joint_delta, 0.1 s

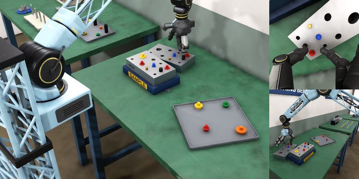R joints -5 57 3 74 -5 50 -50, 867 87 83, -1 -2 -100, 51 86 -3, 34, tips 0 -29 174, 30 124 157, 0 29 178, -30 125 157. Torso joints 613. Camera -397 -1076 1040, 51 64 -57, 75 -66 -6

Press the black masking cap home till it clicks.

R510490506519504486491505t500495504i500500500m500501501r500500501 T499
